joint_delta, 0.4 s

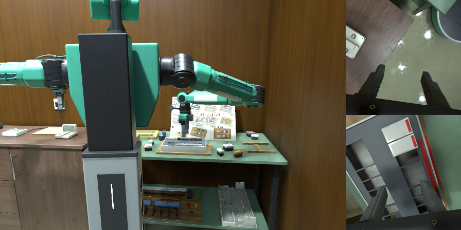R joints 46 64 -67 128 65 -88 -8, 411 -288 89, 0 0 -100, 93 -36 0, 56. L joints 91 82 -88 123 92 -93 -33, 440 413 257, -1 0 -100, -96 -27 0, 62. Torso joints 668. Base. Camera -892 -184 459, 98 -3 -20, -3 -100 -2

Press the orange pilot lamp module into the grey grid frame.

R413713519545530652592500 L500499500499499500500500 B500500500
